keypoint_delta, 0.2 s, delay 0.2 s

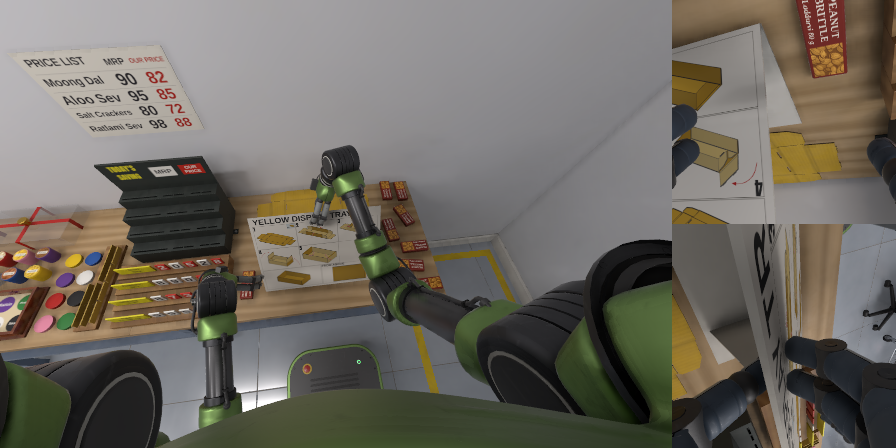R -64 661 426, -30 86 -41, 11 -39 -91, 2, tips 0 -10 146, 12 9 146, -12 8 147. L -294 739 266, 15 88 46, -96 2 27, 104, tips 0 61 145, 12 -60 147, -12 -60 147. Base. Camera 903, 0 85 53, 100 0 0

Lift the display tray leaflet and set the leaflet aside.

R501495495500499495499502503t500523487i500484492m500482491 L500500500t500500501i500500500m500500500 B500500500
